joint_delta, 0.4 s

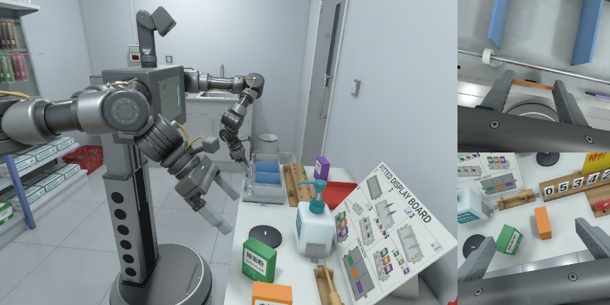R joints 65 97 -57 122 -56 -12 -67, 473 -550 291, 70 0 -72, 0 -100 0, 110. L joints 91 11 -130 126 -70 -46 29, 444 163 44, 45 3 -89, 5 -100 -1, 55. Torso joints 788. Base. Camera 544 -998 607, -15 91 -38, 99 17 1

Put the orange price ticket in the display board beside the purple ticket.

R500499500500499500500500 L478508499475519486464494 B500500500
